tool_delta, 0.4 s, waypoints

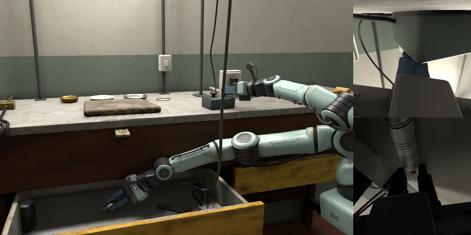R -229 570 1070, -82 57 -7, 55 72 -43, 21. L 202 203 1347, -70 19 69, -72 -19 -67, 5. Camera 599, 0 23 97, 100 0 0

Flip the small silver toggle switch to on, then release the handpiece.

R502503502499500500499 L500499501500503500511
